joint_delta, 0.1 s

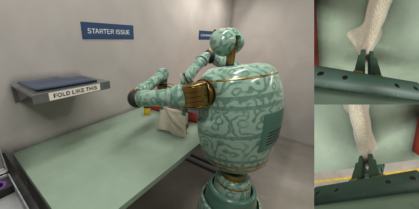R joints 125 0 -106 115 128 -78 114, 322 52 148, 0 1 -100, 27 -96 -1, 11. L joints 87 24 -70 99 129 -134 -43, 492 91 147, 0 0 -100, -27 96 0, 8. Torso joints 265. Base. Camera -404 793 554, 76 -56 -32, -60 -80 -1

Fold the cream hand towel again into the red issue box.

R512519519504529476460495 L533513488505531505535496 B500500500
